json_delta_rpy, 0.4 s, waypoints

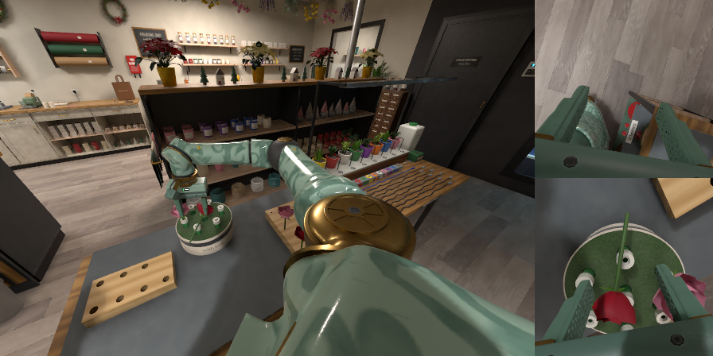R 494 -387 197, 2 4 -100, 82 57 4, 65. L 364 256 332, 18 30 -94, 85 -52 0, 71. Base. Head -66 32. Camera 81 -81 617, 35 -77 -54, -91 -41 0

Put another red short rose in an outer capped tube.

{"right": {"position": {"x": -61.5, "y": -20.2, "z": 23.0}, "rotation": {"roll": -0.3, "pitch": 1.6, "yaw": 11.9}}, "left": {"position": {"x": -0.4, "y": 0.0, "z": 0.0}, "rotation": {"roll": 0.0, "pitch": 0.1, "yaw": -0.1}}, "head": {"pan": 0.1, "tilt": 0.0}}
